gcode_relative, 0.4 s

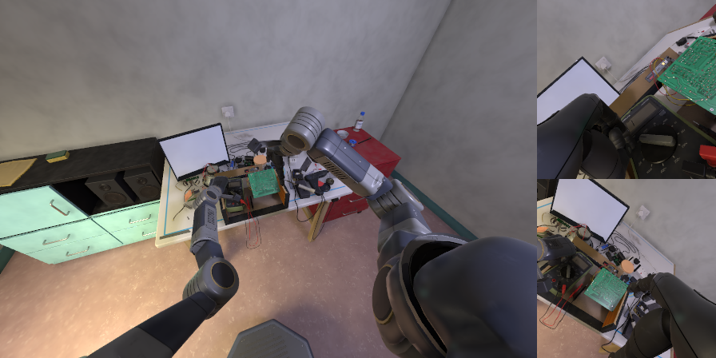R 518 -186 383, 0 0 -100, 100 0 0, 96, tips 15 -12 123, 21 106 124, 4 106 125, -13 107 122, -28 104 102. L 713 -15 131, 36 -13 -93, -87 31 -38, 0, tips 21 -44 80, 19 -42 118, 6 -44 74, -10 -40 66, -22 -38 60. Camera 111 -27 781, 67 -22 -71, -31 -95 0

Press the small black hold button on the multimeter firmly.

T1 G91 G1 X-0.1 Y-0.1 Z0.0
T2 G91 G1 X-3.8 Y3.2 Z24.9
T2 M100 (index) -3.6 -9.9 6.1
